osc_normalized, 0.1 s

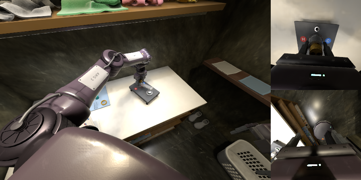R 356 -302 294, 0 0 -100, -87 -50 0, 110. L 650 275 101, 0 0 -100, 94 -34 0, 50. Base. Camera 124 36 688, 56 31 -77, 48 -88 0

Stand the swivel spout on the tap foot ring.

[0.000, 0.000, 0.000, 0.000, 0.000, 0.000, -1.00, 0.000, 0.000, 0.000, 0.000, 0.000, 0.000, -0.18, 0.000, 0.000, 0.000]
